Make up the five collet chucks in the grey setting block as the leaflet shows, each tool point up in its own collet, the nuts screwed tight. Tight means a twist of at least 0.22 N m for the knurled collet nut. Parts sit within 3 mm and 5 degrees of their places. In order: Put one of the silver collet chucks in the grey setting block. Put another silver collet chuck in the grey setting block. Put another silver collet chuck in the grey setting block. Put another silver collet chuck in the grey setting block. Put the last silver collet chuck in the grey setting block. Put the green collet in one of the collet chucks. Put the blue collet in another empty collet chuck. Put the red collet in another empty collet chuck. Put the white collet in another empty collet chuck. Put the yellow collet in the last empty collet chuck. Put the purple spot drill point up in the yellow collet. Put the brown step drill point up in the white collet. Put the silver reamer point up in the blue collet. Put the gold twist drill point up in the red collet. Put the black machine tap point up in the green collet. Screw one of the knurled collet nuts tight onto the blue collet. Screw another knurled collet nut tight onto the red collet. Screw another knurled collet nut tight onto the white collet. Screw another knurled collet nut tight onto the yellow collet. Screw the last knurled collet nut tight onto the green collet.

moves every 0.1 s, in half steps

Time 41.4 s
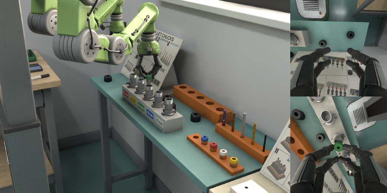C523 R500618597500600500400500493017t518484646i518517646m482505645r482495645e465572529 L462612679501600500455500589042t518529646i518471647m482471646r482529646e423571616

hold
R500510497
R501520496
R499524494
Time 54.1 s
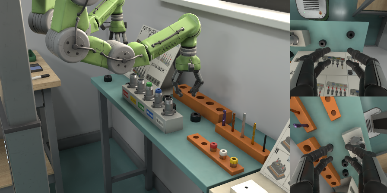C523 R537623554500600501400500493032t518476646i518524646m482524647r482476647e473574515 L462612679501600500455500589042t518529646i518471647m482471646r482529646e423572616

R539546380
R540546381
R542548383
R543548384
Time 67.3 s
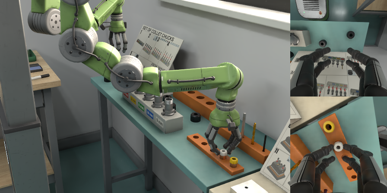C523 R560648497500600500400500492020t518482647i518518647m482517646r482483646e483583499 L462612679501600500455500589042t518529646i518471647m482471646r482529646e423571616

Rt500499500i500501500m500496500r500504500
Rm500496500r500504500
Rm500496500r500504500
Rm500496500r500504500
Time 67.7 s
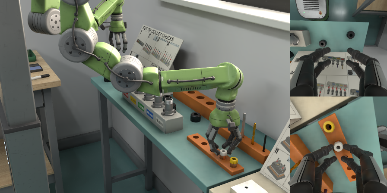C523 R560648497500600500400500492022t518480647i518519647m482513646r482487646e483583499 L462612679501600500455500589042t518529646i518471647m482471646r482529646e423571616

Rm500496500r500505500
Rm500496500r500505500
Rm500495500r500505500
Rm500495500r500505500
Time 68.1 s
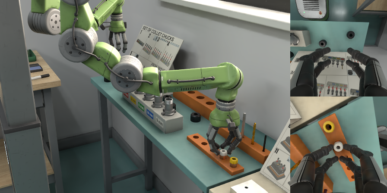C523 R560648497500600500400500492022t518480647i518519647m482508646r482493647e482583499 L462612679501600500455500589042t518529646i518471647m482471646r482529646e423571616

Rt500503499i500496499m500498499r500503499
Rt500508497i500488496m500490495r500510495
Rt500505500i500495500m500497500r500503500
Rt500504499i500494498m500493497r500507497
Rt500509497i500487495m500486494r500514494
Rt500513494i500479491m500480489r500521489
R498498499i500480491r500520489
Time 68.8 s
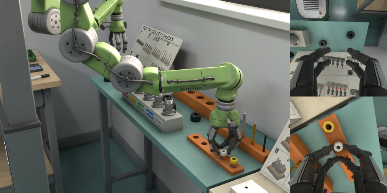C523 R560648497500600500400500492018t518483646i518517647m482506646r482495647e482583499 L462612679501600500455500589042t518529646i518471647m482471646r482529646e423571616

R498484499t500513494i500480491m500479489r500521489
R496468502t500513495r500520489
R488448516
R475436534
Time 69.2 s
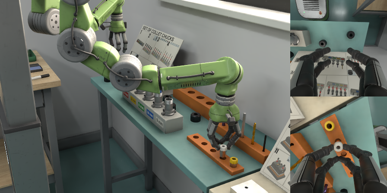C523 R559643499501600500400501492017t518483646i518516646m482506646r482495646e481582500 L462612679501600500455500589042t518529646i518471647m482471646r482529646e423571616

R459440562
R444454583
R435462594
R434462596
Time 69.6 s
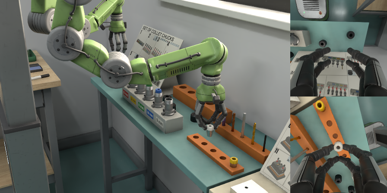C523 R549632514501600500400501492017t518483646i518516646m482506646r482495646e472581503 L462612679501600500455500589042t518529646i518471647m482471646r482529646e423571616

R435460594
R435462594
R435462594
R434462596
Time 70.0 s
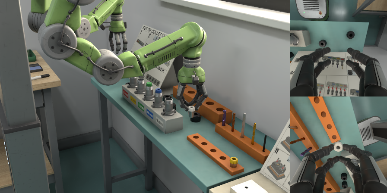C523 R535624535501600499400501492017t518483646i518516646m482506646r482495646e465579506 L462612679501600500455500589042t518529646i518471647m482471646r482529646e423571616

R434462596
R437462593
R445468582
R453480565e498480516
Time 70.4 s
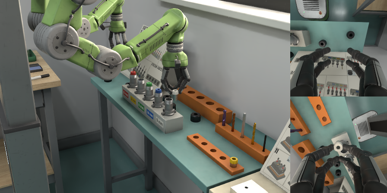C523 R523616554501600499400501492017t518483646i518516646m482506646r482495646e463576510 L462612679501600500455500589042t518529646i518471647m482471646r482529646e423571616

R469498542e500488510
R485512519e499502504
R493512505e502506501
Re500502500
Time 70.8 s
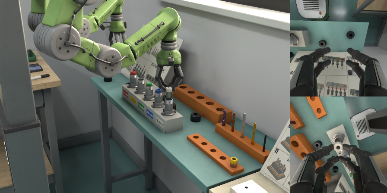C523 R519617560500600500400500492017t518483646i518516646m482506646r482495646e463576511 L462612679501600500455500589042t518529646i518471647m482471646r482529646e423572616

hold
hold
hold
R500510497
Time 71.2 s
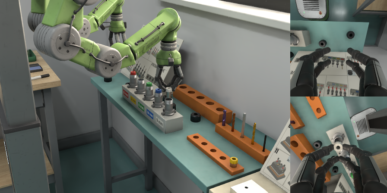C523 R519618560500600500400500492017t518483646i518516646m482506646r482495646e463576511 L462612679501600500455500589042t518529646i518471647m482471646r482529646e423572616

R499522494
R498526496500502500500
R500526497
R500524497
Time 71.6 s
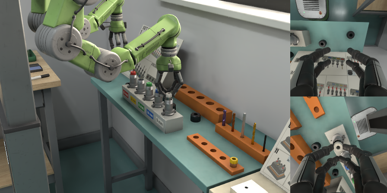C523 R519624560500600500400500493017t518483646i518516646m482506646r482495646e462579510 L462612679501600500455500589042t518529646i518471647m482471646r482529646e423572616

R500520497
R498510499
hold
hold
R500500497t500510496i500485494m500484492r500516492
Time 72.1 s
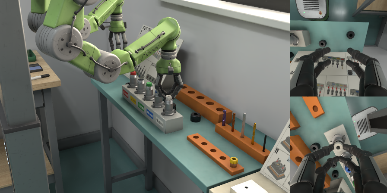C523 R519626560500600500400500493017t518483646i518516646m482506646r482495646e462580510 L462612679501600500455500589042t518529646i518471647m482471646r482529646e423572616

Rt500503499i500495499m500495498r500505498
Rt500499500i500501500m500501500r500499500
Rt500499500i500501500m500501500r500499500
Rt500498500i500502500m500501500r500498500
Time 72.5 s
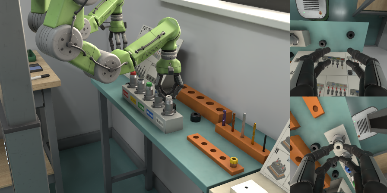C523 R519626560500600500400500493021t518481646i518518647m482508647r482493647e462580510 L462612679501600500455500589042t518529646i518471647m482471646r482529646e423572616

Rt500498500i500502500m500502500
Rt500494500i500505500m500507500r500493500
Rt500492500i500508500m500515500r500485500
Rt500494500i500505500m500514500r500485500
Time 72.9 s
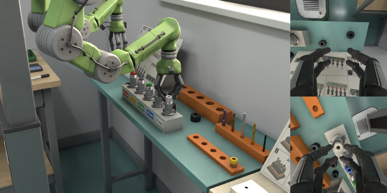C523 R519626560500600500400500493031t518476646i518523647m482514647r482487647e462580510 L462612679501600500455500589042t518529646i518471647m482471646r482529646e423572616

Rt500499500i500501500
R498496499t500502500
R498484499t500503500
R498468496
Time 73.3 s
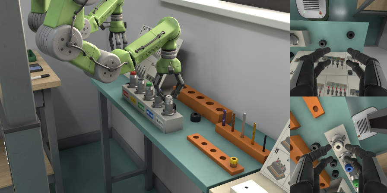C523 R519624560500600500400500493033t518475646i518524647m482523647r482477647e462579510 L462612679501600500455500589042t518529646i518471647m482471646r482529646e423572616

R504448488
R513438474
R528462451
R543494430
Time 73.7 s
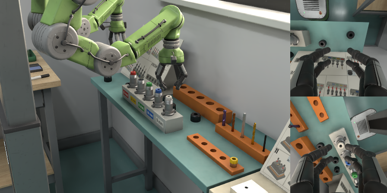C523 R522614555501600500400501493032t518476646i518524647m482524647r482477647e463574509 L462612679501600500455500589042t518529646i518471647m482471646r482529646e423572616

R553520414
R557534405
R560540402
R560540402
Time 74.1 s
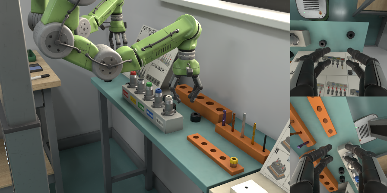C523 R534621535499600500400499493032t518476646i518524647m482524647r482477647e465576506 L462612679501600500455500589042t518529646i518471647m482471646r482529646e423572616

R560540402
R560540402e531506486
R560540402e537502486
R561540403
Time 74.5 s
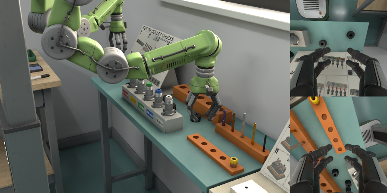C523 R547629515499600501400499493032t518476646i518524647m482524647r482477647e472577503 L462612679501600500455500589042t518529646i518471647m482471646r482529646e423572616

R563540402
R561538403
R556538407
R550532417
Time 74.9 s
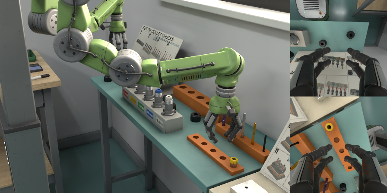C523 R560638495499600501400499493032t518476646i518524647m482524647r482477647e483578498 L462612679501600500455500589042t518529646i518471647m482471646r482529646e423572616

R537524440
R523514462
R509506482
hold
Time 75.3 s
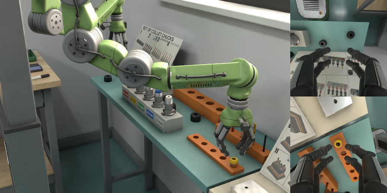C523 R566642485500600500400500493032t518476646i518524647m482524647r482477647e489577495 L462612679501600500455500589042t518529646i518471647m482471646r482529646e423572616

hold
hold
hold
hold
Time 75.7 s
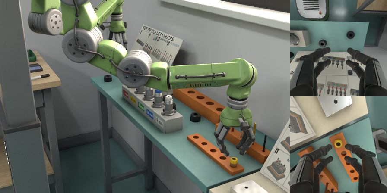C523 R566642485500600500400500493032t518476646i518524647m482524647r482477647e489577495 L462612679501600500455500589042t518529646i518471647m482471646r482529646e423572616

R500512500
R499526502t500502500i500497500m500497500r500504500
R499530502t500504500i500495500m500494500r500506500
R498526499t500504500i500495500
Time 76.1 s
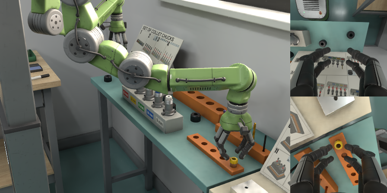C523 R566646486500600500400500493028t518478646i518522647m482521647r482479647e489578495 L462612679501600500455500589042t518529646i518471647m482471646r482529646e423572616

R498516499t500504500i500495500m500494500r500506500
Rt500504500i500495500m500494500r500506500
Rt500504500i500495500m500494500r500506500
Rt500499500i500500499m500494500r500506500
